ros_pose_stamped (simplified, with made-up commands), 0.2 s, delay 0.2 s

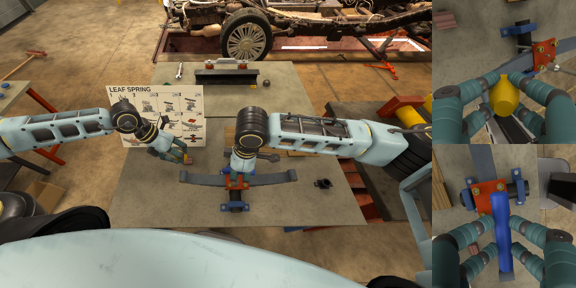R 341 -15 289, 0 0 -100, -100 -5 0, 12, tips 20 -16 130, 19 12 131, -19 14 130, -19 -13 130. L 365 194 268, 6 -47 -88, -2 -88 47, 6, tips 19 11 130, 19 -12 130, -19 -11 130, -19 11 129. Base. Head 12 57. Camera 122 15 775, 53 11 -84, 20 -98 0
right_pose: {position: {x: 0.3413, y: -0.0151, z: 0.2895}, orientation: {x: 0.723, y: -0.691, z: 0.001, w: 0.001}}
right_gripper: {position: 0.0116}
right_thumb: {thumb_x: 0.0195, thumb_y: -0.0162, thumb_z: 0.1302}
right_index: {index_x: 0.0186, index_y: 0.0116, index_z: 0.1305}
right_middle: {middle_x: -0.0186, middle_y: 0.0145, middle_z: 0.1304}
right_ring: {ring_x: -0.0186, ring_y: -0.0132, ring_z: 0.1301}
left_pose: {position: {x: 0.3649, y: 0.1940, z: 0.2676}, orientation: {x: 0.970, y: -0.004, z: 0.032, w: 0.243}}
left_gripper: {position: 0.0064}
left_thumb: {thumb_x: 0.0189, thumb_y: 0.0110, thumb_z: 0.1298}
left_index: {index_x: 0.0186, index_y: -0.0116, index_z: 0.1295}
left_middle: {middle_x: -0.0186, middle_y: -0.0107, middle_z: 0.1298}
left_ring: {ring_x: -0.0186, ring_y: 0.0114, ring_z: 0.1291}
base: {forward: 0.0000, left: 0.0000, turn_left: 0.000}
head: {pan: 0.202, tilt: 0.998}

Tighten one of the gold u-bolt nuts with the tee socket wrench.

right_pose: {position: {x: 0.3379, y: 0.0025, z: 0.2904}, orientation: {x: 0.930, y: -0.367, z: 0.004, w: 0.000}}
right_gripper: {position: 0.0005}
right_thumb: {thumb_x: 0.0195, thumb_y: 0.0117, thumb_z: 0.1152}
right_index: {index_x: 0.0156, index_y: -0.0244, index_z: 0.1046}
right_middle: {middle_x: -0.0216, middle_y: -0.0266, middle_z: 0.1003}
right_ring: {ring_x: -0.0216, ring_y: 0.0228, ring_z: 0.1061}
left_pose: {position: {x: 0.3649, y: 0.1939, z: 0.2677}, orientation: {x: 0.970, y: -0.004, z: 0.032, w: 0.243}}
left_gripper: {position: 0.0000}
left_thumb: {thumb_x: 0.0174, thumb_y: -0.0117, thumb_z: 0.1169}
left_index: {index_x: 0.0216, index_y: 0.0245, index_z: 0.1035}
left_middle: {middle_x: -0.0156, middle_y: 0.0253, middle_z: 0.1038}
left_ring: {ring_x: -0.0156, ring_y: -0.0246, ring_z: 0.1022}
base: {forward: 0.0001, left: -0.0001, turn_left: 0.000}
head: {pan: 0.199, tilt: 0.998}
